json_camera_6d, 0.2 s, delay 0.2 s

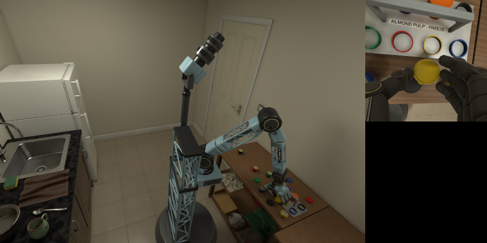R 753 598 1386, 26 83 49, 42 36 -83, 50, tips 0 -36 176, 30 32 178, 0 37 179, -30 32 178. Base. Camera 1261, 7 -85 -53
{"arm": {"position": [0.753, 0.598, 1.386], "rotation": [0.869, -0.424, 0.257, 0.422, 0.361, -0.831], "gripper": 0.050, "thumb": [0.000, -0.036, 0.176], "index": [0.030, 0.032, 0.178], "middle": [0.000, 0.037, 0.179], "ring": [-0.030, 0.032, 0.178]}, "base": [0.000, 0.000, 0.000]}

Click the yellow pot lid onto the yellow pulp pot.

{"arm": {"position": [0.752, 0.594, 1.346], "rotation": [0.909, -0.279, 0.309, 0.407, 0.442, -0.799], "gripper": 0.035, "thumb": [0.000, -0.031, 0.175], "index": [0.030, 0.032, 0.178], "middle": [0.000, 0.032, 0.177], "ring": [-0.030, 0.032, 0.178]}, "base": [0.000, 0.000, 0.000]}
